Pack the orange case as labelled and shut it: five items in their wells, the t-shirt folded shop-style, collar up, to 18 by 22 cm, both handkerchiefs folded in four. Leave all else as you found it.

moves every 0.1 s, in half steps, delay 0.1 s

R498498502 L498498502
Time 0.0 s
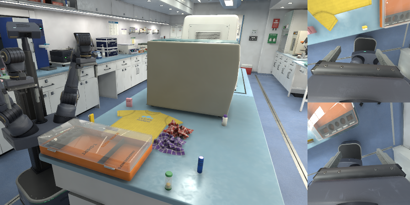C520 R344581470500600500437500422110e276541503 L397566552500600500437500422110e361539614

R498496502 L498496502
R498488502e502490500 L498490502e500490498
R500478502e502478500 L498478502e500478500
R500468502e500468498 L498468502e500468500
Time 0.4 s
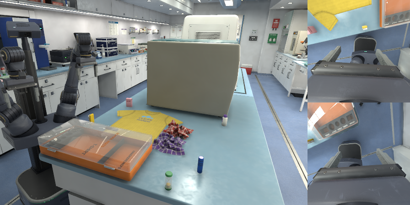C520 R344578470500600500437500422110e276539504 L397564552500600500437500422110e361537613

R498462502e500462498 L500460502e502462498
R498452500e502458500 L500452500e502460496
R498446500e504458500 L498448500e502458494
R498450502e504460498 L498452502e500458496
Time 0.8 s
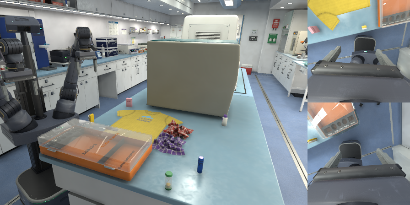C520 R344568470500600500437500422110e277530503 L397554551500600500437500422110e361528613

R498456502e502460500 L498456502e500458498
R498458502e502458500 L498458502e500458498
R500458502e502460500 L498458502e500460498
R500460502e500460498 L498458502e500460500
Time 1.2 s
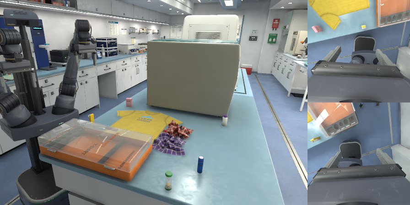C520 R344558470500600500437500422110e277522503 L397544551500600500437500422110e361519613

R498458502e500458498 L498458502e502458500
R498456502e500458500 L500456502e502458498
R498456502e502458500 L500458502e500458498
R498458502e502460500 L498460502e500460498
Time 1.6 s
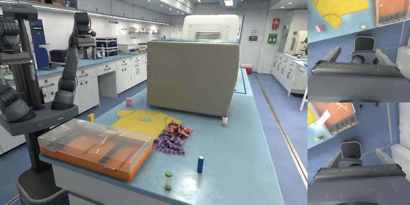C520 R344550470500600500437500422110e277512503 L397536552500600500437500422110e361510613

R498460502e500460500 L498460502e500460500
R498460502e500460500 L498460502e500460500
R498458502e502460500 L498458502e500460500
R498460502e502460498 L498458502e500460498
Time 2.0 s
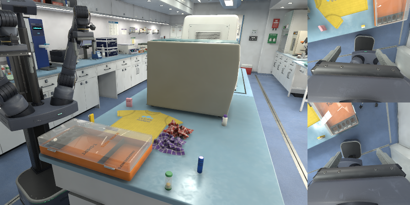C520 R344541470500600500437500422110e277503504 L397527551500600500437500422110e361501613

R500460502e502460498 L498458502e502460498
R500458502e502460500 L498458502e502460500
R498456502e502460500 L500458502e500460498
R498458502e500460500 L498460502e500460498
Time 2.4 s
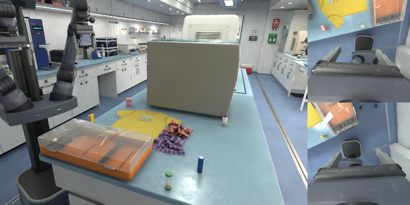C520 R344531470500600500437500422110e277495503 L397517552500600500437500422110e361493613

R498460502e500458498 L498460502e500458500
R498466502e498458500 L498466502e500458504
R498476502e498464500 L498476502e500464504
R498486502e500480500 L498486502e500480502
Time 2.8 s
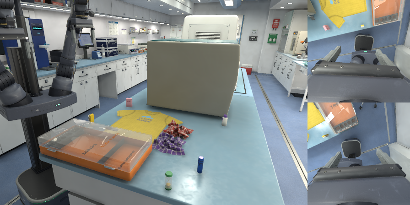C520 R344525470500600500437500422110e276486504 L397510551500600500437500422110e361484614

hold
hold
hold
hold
B503500502
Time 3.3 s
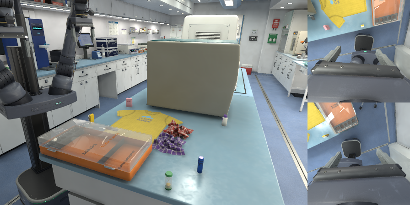C520 R344525470500600500437500422110e276485504 L397510551500600500437500422110e361483614

B511502508
R502498500 B524504517
B537506527
B547507535
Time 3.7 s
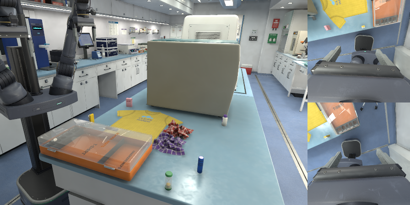C520 R358524468500600500441500419110e289485498 L406510552500600500441500419110e368483612

B554509540
B560511544
B560511544
B557510542
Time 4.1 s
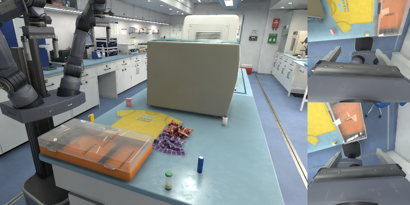C520 R390525466500600500450500413110e322485487 L429510554500600500450500413110e386483610

B553509539
B544507532
B534505525
B522503517
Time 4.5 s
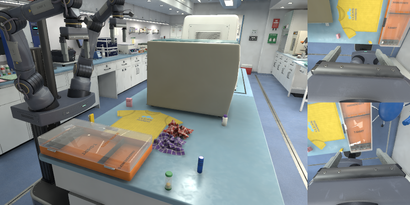C520 R422525467499600500460500408110e349485481 L451510560500600500460500408110e400483610

hold
hold
R494500502500498500500 B500500500
R504516504498494504500
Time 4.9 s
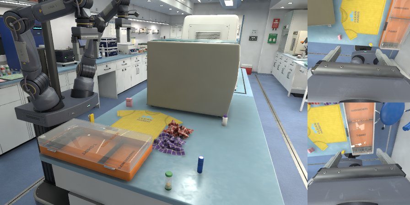C520 R426524468500600500462500407110e352485481 L453510561500600500462500408110e402483611

R513532511495486510500
R511544519495478514500
R508552525495474514500
R508560527493472516500
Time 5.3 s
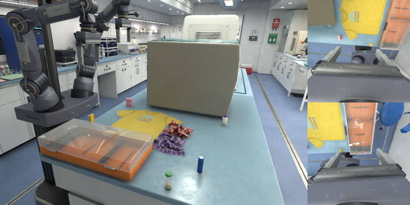C520 R429534471491599496477494403110e357486481 L454510561500600500462500407110e402483610

R510560525491472517500
R511560523491472517500
R512560525493472516500
R512558525493472516500
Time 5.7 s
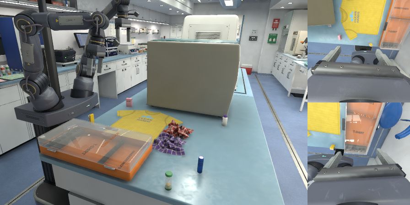C520 R432546476481597487496487401110e365488482 L454510561500600500462500408110e402483610

R511558523493472518500
R513558523493470518500
R513558523493470516500
R513556523493472516500
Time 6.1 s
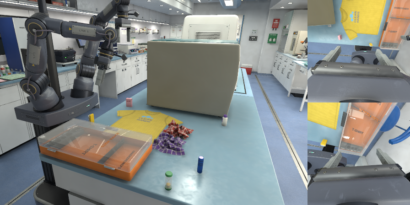C520 R435560481472593476523482404110e375492485 L454510561500600500462500408110e402483610

R513560523493472518497
R513560523493472516500
R513558523493472516500
R513556523493470518500
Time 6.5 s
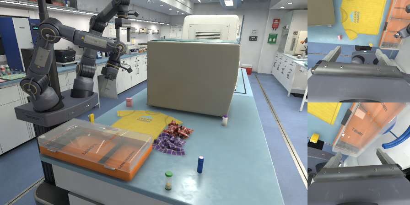C520 R438572486467588466543481411110e386497489 L454510561500600500462500408110e402483610

R515556523493472516500
R515558523493472516500
R515556521493472516500
R515558521493472516500
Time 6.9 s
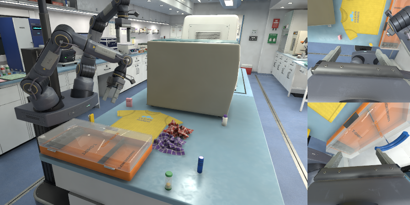C520 R442585491464581454563484424107e397505495 L454510561500600500462500408110e402483610

R515558523493470516500
R515556521493472516500
R515558523493472518500
R517558523493472518500
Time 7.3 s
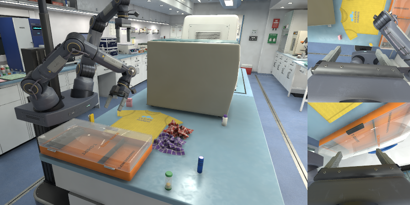C520 R446598495466574442579489440107e406514503 L454510561500600500462500408110e402483610

R515556521493472516500
R513550519493474514500
R511542515495478510500
R509530511495484508500
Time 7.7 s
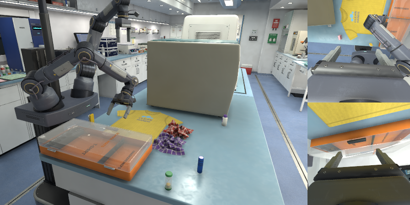C520 R449609500470566431590497457107e412524510 L454510561500600500462500408110e402483610

R505522508498488506500
R502510504
R498502500500498500500
R498500500500500500497
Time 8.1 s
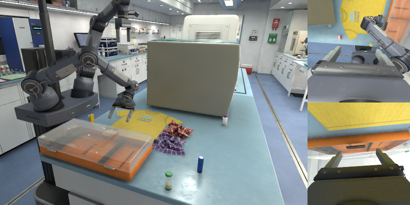C520 R451613501473564428593500464107e414527512 L454510561500600500462500408110e402483610

hold
hold
hold
hold
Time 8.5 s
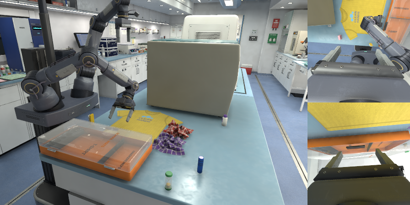C520 R451614502472564428593500464104e414527512 L454510561500600500462500408110e402483610

hold
hold
hold
R496496498
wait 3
R490504495
R483512489500500500497e501502484
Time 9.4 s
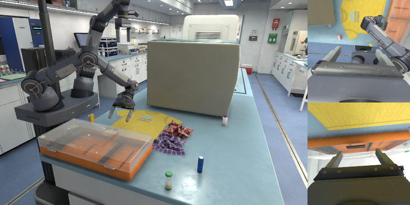C520 R450614501473564428593500464104e414527512 L454510561500600500462500408110e402483610

R477518480500502500500
R475522476
R476526472
R480526471500502500500
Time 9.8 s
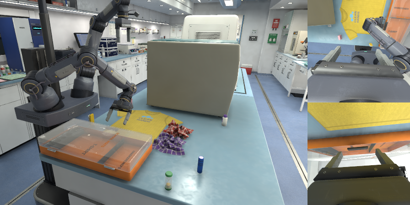C520 R446618497472564429593500463101e414527508 L454510561500600500462500408110e402483610

R484522473
R487520477500500500497
R491514483
R493510488
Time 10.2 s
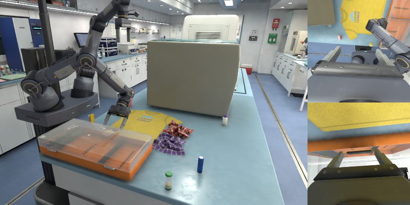C520 R443623492471564429593500463098e414528505 L454510561500600500462500408110e402483610

hold
R496500498
R498498500500500500468
hold
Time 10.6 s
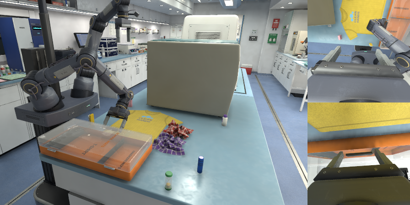C520 R443624490471564429593500463091e414528505 L454510561500600500462500408110e402483610

hold
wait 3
R496498500502500500500
R496494500502500498500
R496492500504500498500
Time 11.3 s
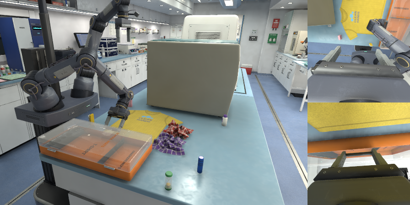C520 R443624490472564429593500463080e414528505 L454510561500600500462500408110e402483610

R496490500504500498500
R496488500506500498500
R496484500506500496500
R496484498508500497500
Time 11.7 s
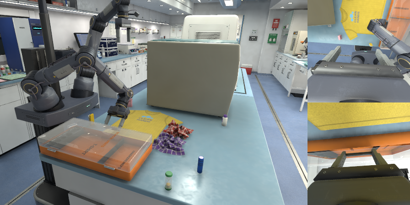C520 R443622490472566431593500463080e412525503 L454510561500600500462500408110e402483610

R496482498508500497500
R496480498508500497500
R496480498508500497500
R496486498
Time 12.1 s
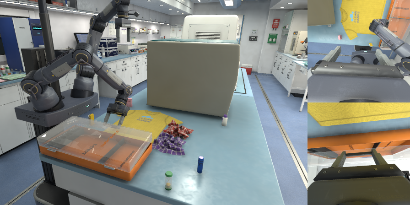C520 R443618490474571434593500463080e410520500 L454510561500600500462500408110e402483610

hold
hold
hold
R494482496506502496500
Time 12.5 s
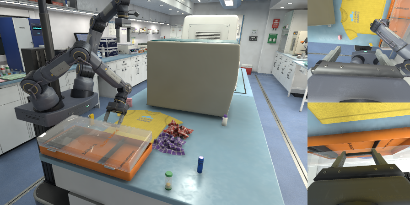C520 R442617490474572435593500463080e409520499 L454510561500600500462500408110e402483610

R494462494514502495500
R493448488521502491500
R491440483523502489500
R487434479527502490500
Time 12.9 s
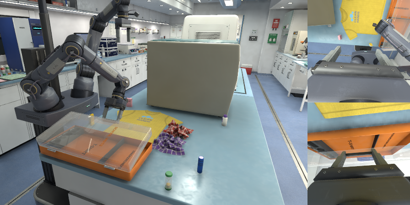C520 R442607487479582447593500463080e400509490 L454510561500600500462500408110e402483610

R488432475527502490500
R486432469527502488500
R484434465527502488500
R482438463527502490500
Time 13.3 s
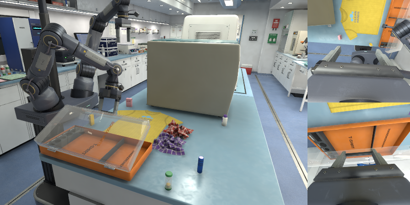C520 R439594481487594467593500463080e382499478 L454510561500600500462500408110e402483610

R481438459527502490500
R479440455527502490500
R479444455525502490500
R477450452525502490500
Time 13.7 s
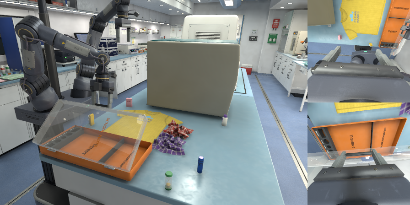C520 R435580471497600493593500463080e365494470 L454510561500600500462500408110e402483610

R475452448525502490500
R475456446525502490500
R474458444523502489500
R474462442523502489500
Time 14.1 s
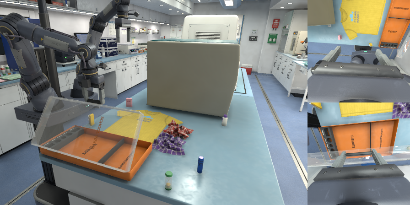C520 R431572460505599513593500463080e353493465 L454510561500600500462500408110e402483610

R472466440525502490500
R472470440525502490500
R470474438525502490500
R470478436525504488500
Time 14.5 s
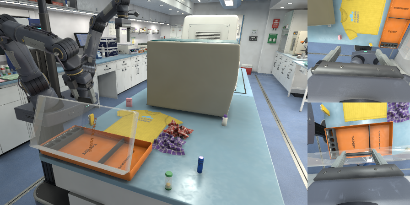C520 R425566447514593534593500463080e348495460 L454510561500600500462500408110e402483610

R470482438525504490500
R474486442523502489500
R475484448519502491500
R479488457516502493500
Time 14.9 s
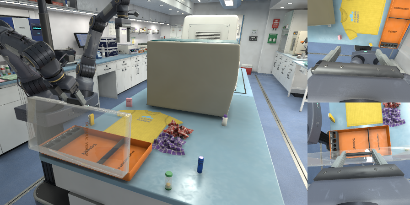C520 R420563434521583552593500463080e347501453 L454510561500600500462500408110e402483610

R482490463512502493500
R491492479506500496500
R496492494
hold
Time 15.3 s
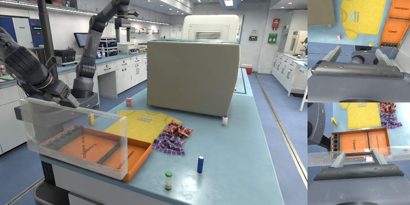C520 R417563429524578557593500462080e347505449 L454510561500600500462500408110e402483610

hold
hold
hold
Re517490513
Re527484522
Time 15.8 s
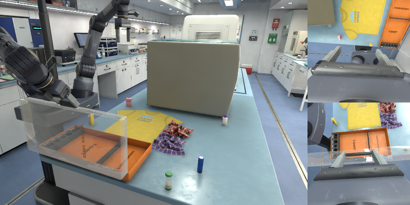C520 R417563429524578558593500462080e348504450 L454510561500600500462500408110e402483610

Re529484522
Re529486520
Re529488520
Re529490520
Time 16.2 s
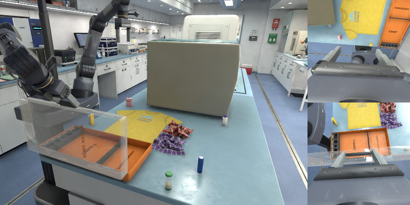C520 R417563429524578557593500462080e354501455 L454510561500600500462500408110e402483610

Re529492520
R500494502e529494518
Re531494518
Re533496520
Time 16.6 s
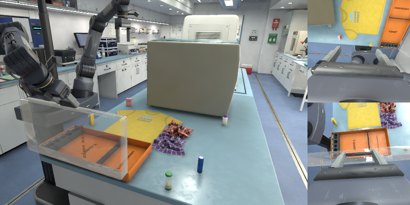C520 R417563429524578557593500462080e360500459 L454510561500600500462500408110e402483610

R500494502498500500500e533498520
Re533498518
Re535500518
R500494500e533504516
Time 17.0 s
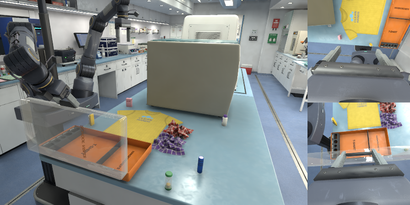C520 R417563429524579557593500462080e367499463 L454510561500600500462500408110e402483610

R498496496500500498500
R498492502500500500500e496500498
R500492504498500500500
hold
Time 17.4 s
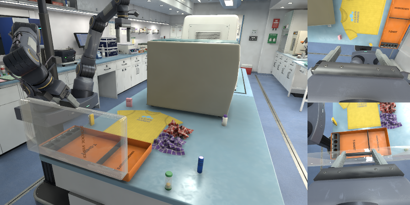C520 R417563429523579557593500462080e368499463 L454510561500600500462500408110e402483610

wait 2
R498494502
R498496502
R498498500
R496502496500500498500
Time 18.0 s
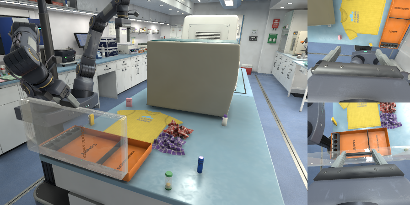C520 R417563429524578557593500462080e368499463 L454510561500600500462500408110e402483610

R495502492502500498500
R493504488504500496500
R491506485506500496500
R491506485506500496500
